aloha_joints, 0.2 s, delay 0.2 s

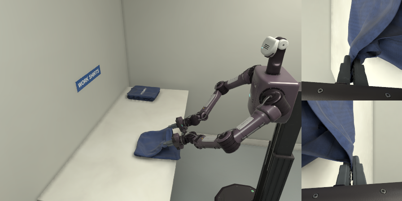R joints 50 29 -97 74 27 -44 -13, 665 -114 924, 91 0 -42, 42 0 91, 3. L joints 52 26 -101 73 26 -46 -9, 667 101 924, 91 1 -42, -42 0 -91, 4. Torso joints 867. Base. Camera 463 1267 1909, 22 -86 -47, -97 -23 -4
[0.910, 0.462, -1.755, 1.269, 0.461, -0.805, -0.165, 0.04, 0.869, 0.502, -1.697, 1.294, 0.469, -0.767, -0.225, 0.03, 0.867, 0.000, 0.000, 0.000]

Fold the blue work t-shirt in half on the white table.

[0.833, 0.424, -1.853, 1.214, 0.631, -0.795, -0.189, 0.02, 0.792, 0.467, -1.788, 1.242, 0.637, -0.749, -0.257, 0.01, 0.867, 0.000, 0.000, 0.000]
